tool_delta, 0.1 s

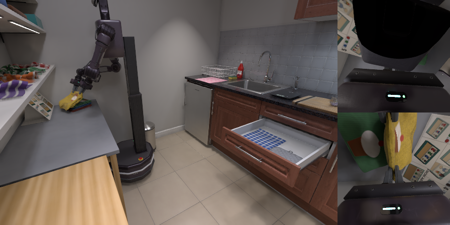R -955 423 1572, -36 87 -33, -45 -47 -75, 7. L -856 421 1511, -64 76 -10, 45 48 75, 6. Base. Camera 1356, -1 39 92, 100 2 0

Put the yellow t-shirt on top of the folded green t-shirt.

R501483505506500499498 L497518503495500497498 B500500500
